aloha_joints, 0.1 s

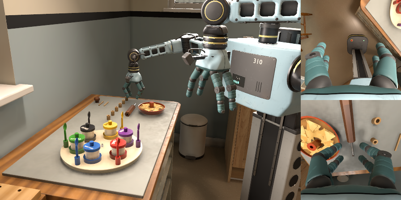R joints 81 108 -95 88 -87 77 -154, 280 -638 94, 0 0 -100, 68 -74 0, 40, tips 18 -28 131, 19 28 131, -19 28 131, -19 -28 131. L joints 143 37 -119 106 -50 87 -34, 411 139 335, 0 0 -100, 0 -100 0, 112, tips 19 66 131, 19 -66 131, -19 -66 131, -19 66 131. Torso joints 668. Base. Camera 864 659 561, -44 -83 -33, -89 46 2
[2.490, 0.649, -2.083, 1.842, -0.871, 1.519, -0.588, 1.00, 0.019, 0.066, 0.131, 0.019, -0.066, 0.131, -0.019, -0.066, 0.131, -0.019, 0.066, 0.131, 1.419, 1.887, -1.656, 1.531, -1.512, 1.345, -2.679, 0.36, 0.018, -0.028, 0.131, 0.019, 0.028, 0.131, -0.019, 0.028, 0.131, -0.019, -0.028, 0.131, 0.668, 0.000, 0.000, 0.000]

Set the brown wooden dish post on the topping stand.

[2.492, 0.648, -2.082, 1.839, -0.869, 1.523, -0.589, 1.00, 0.019, 0.066, 0.131, 0.019, -0.066, 0.131, -0.019, -0.066, 0.131, -0.019, 0.066, 0.131, 1.413, 1.867, -1.710, 1.508, -1.506, 1.283, -2.802, 0.36, 0.018, -0.029, 0.131, 0.019, 0.028, 0.131, -0.019, 0.027, 0.131, -0.019, -0.027, 0.131, 0.667, 0.000, 0.000, 0.000]
